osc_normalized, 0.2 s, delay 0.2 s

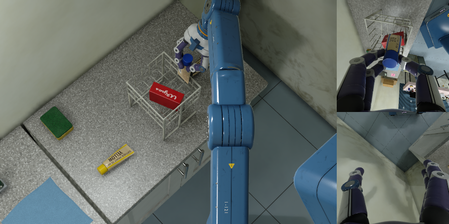R 660 -225 315, 0 0 -100, 0 100 0, 126, tips 0 -75 146, 12 74 147, -12 74 147. L 644 323 327, -18 31 -93, -66 -74 -12, 10, tips 0 14 144, 12 -22 146, -12 -4 145. Camera 8 374 1612, 36 -1 -93, 3 -100 2

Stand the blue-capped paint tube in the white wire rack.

[0.000, 0.000, 0.000, 0.000, 0.000, 0.000, -1.00, 0.000, 0.000, 0.000, 0.000, 0.000, 0.000, 0.000, 0.000, 0.000, 0.010, -0.005, -0.164, 0.013, 0.032, 0.002, 1.00, 0.000, 0.000, 0.000, 0.000, 0.000, 0.000, 0.000, 0.000, 0.000]
